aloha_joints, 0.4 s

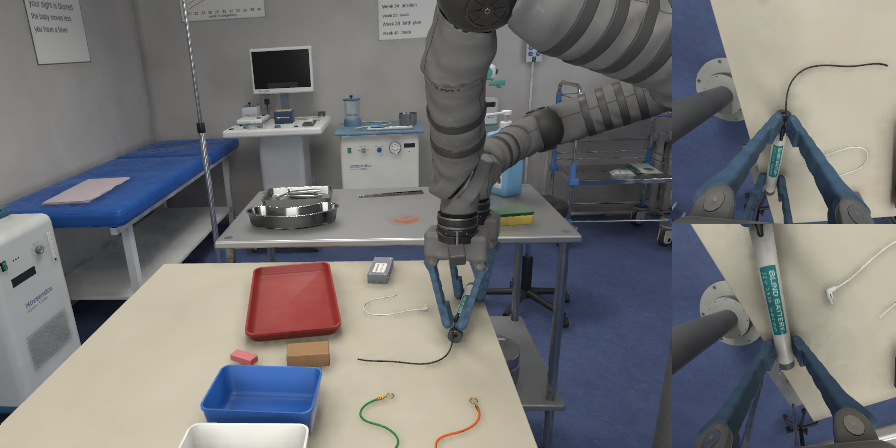R joints 70 -3 -91 85 -144 107 133, 414 143 19, 0 0 -100, 98 21 0, 24. L joints -55 137 19 127 -107 46 -19, 382 296 40, 0 0 -100, 98 22 0, 6. Camera 76 1056 492, 55 -77 -32, -82 -57 -5
[-0.967, 2.396, 0.330, 2.217, -1.875, 0.803, -0.327, 0.05, 1.217, -0.057, -1.596, 1.492, -2.513, 1.864, 2.323, 0.19]

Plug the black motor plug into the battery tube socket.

[-1.014, 2.403, 0.336, 2.195, -1.909, 0.782, -0.296, 0.00, 1.217, -0.057, -1.595, 1.489, -2.512, 1.863, 2.321, 0.00]
